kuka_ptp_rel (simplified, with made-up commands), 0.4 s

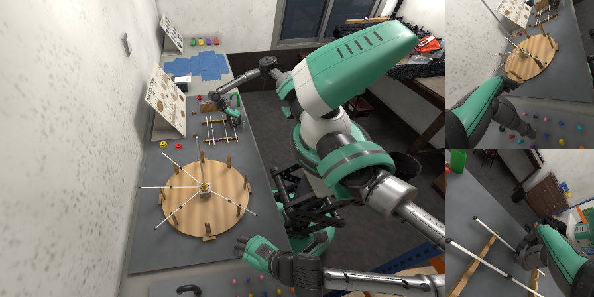R joints 79 87 -82 108 107 -107 -161, 317 -393 33, 1 21 -98, -100 1 -1, 0, tips 15 37 124, 16 55 125, 7 43 71, -10 40 63, -21 39 57. L joints 66 113 -52 124 130 -58 -49, 379 349 177, 0 1 -100, -57 82 1, 96, tips 15 12 123, 21 -106 124, 4 -106 125, -12 -107 122, -28 -104 102. Torso joints 173. Base. Camera 494 516 826, -8 -68 -73, -99 14 -2

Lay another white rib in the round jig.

R: PTP_REL {A1 2.28, A2 1.41, A3 3.33, A4 2.08, A5 5.75, A6 -1.00, A7 10.21}
R: SET_middle({middle_x 0.1, middle_y 0.2, middle_z -4.0})
R: SET_ring({ring_x 0.1, ring_y -0.1, ring_z -3.2})
R: SET_little({little_x -0.1, little_y 0.1, little_z -2.4})
L: PTP_REL {A1 0.01, A2 0.02, A3 -0.04, A4 -0.02, A5 0.03, A6 0.00, A7 -0.05}
